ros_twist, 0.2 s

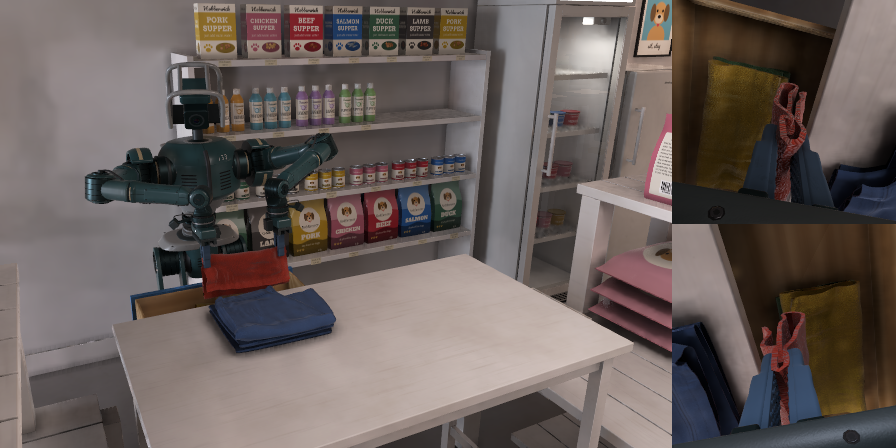R 480 -109 1013, 4 0 -100, -100 0 -4, 8. L 484 130 1012, 4 1 -100, 100 0 4, 12. Base. Camera 2165 -516 1723, -84 43 -33, 45 89 1

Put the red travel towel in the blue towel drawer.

right_twist: {linear: {x: 0.005, y: 0.001, z: -0.135}, angular: {x: -0.01, y: 0.05, z: 0.00}}
right_gripper: {position: 0.005}
left_twist: {linear: {x: 0.006, y: -0.004, z: -0.132}, angular: {x: -0.01, y: 0.03, z: 0.00}}
left_gripper: {position: 0.008}
cmd_vel: {linear: {x: 0.000, y: 0.000}, angular: {z: 0.00}}
